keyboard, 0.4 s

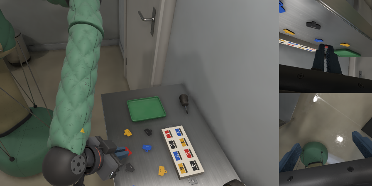R -322 362 64, 0 100 0, -51 0 -86, 110. L -21 538 287, 55 66 50, -67 -1 75, 7. Camera 1450, 4 70 71, 100 -5 0

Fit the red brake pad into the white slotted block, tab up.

L> d29 r13 w11 k11 q24 j7 x7
